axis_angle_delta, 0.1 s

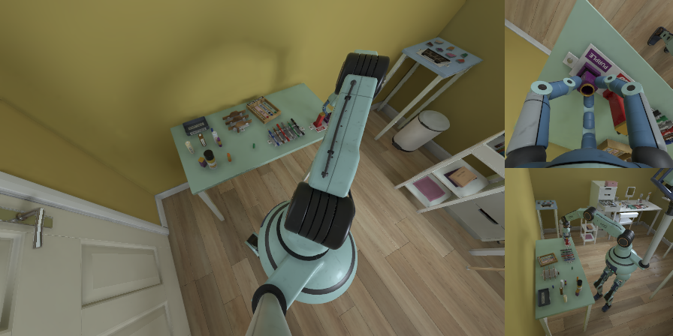R 219 -638 53, 0 -5 -100, 18 98 -5, 22, tips 0 -21 145, 16 9 145, -16 9 146. Base. Camera 18 165 744, 34 -33 -88, -70 -72 0

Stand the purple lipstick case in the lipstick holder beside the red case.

position: 0.0 0.0 -1.1; rotation: -0.24 0.00 -0.97 0.3; gripper: 0.7; thumb: 0.0 1.4 -0.6; index: -1.5 -0.9 -0.8; middle: 1.8 -1.0 -1.0
